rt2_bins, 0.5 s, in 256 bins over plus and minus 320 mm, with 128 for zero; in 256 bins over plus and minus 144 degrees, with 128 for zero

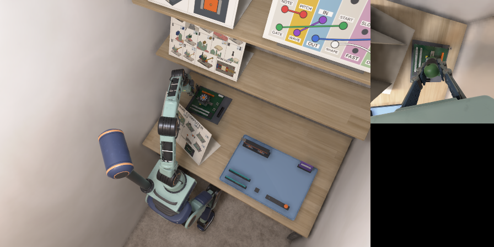R 567 181 203, 23 3 -97, 88 41 22, 31. Base. Camera -117 -563 1800, 26 37 -89, 52 -83 -19

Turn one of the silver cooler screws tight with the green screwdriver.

0 129 128 127 128 128 128 210 128 128 128
